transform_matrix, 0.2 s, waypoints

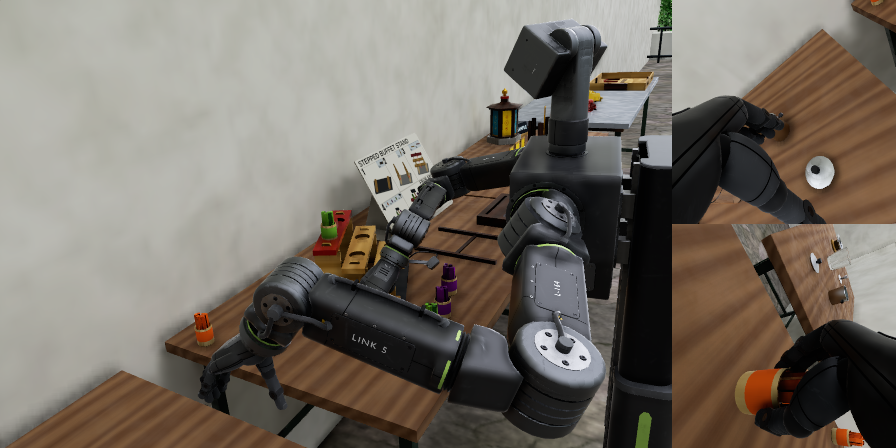R 426 55 94, 37 -4 -93, 10 100 0, 35, tips 13 14 105, 17 61 106, 3 61 106, -10 55 102, -23 57 91. L 400 551 250, 0 0 -100, -100 0 0, 81, tips 13 10 103, 18 -89 104, 3 -90 105, -11 -90 102, -24 -88 86. Base. Camera -9 1044 728, 43 -83 -36, -90 -42 -9
right matrix: -0.923 0.097 0.372 0.426 0.089 0.995 -0.037 0.055 -0.374 -0.001 -0.928 0.094; gripper: 0.035; thumb: 0.013 0.014 0.105; index: 0.017 0.061 0.106; middle: 0.003 0.061 0.106; ring: -0.010 0.055 0.102; little: -0.023 0.057 0.091
left matrix: 0.000 -1.000 -0.002 0.400 -1.000 0.000 -0.001 0.551 0.001 0.002 -1.000 0.250; gripper: 0.081; thumb: 0.013 0.010 0.103; index: 0.018 -0.089 0.104; middle: 0.003 -0.090 0.105; ring: -0.011 -0.090 0.102; little: -0.024 -0.088 0.086
base: 0.000 0.000 0.000

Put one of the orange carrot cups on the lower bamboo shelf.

right matrix: -0.888 -0.294 0.353 0.447 -0.272 0.956 0.112 -0.066 -0.370 0.004 -0.929 0.181; gripper: 0.020; thumb: 0.013 0.027 0.102; index: 0.017 0.054 0.104; middle: 0.003 0.056 0.104; ring: -0.010 0.056 0.102; little: -0.023 0.056 0.091
left matrix: 0.000 -1.000 -0.001 0.401 -1.000 0.000 0.001 0.550 -0.001 0.001 -1.000 0.250
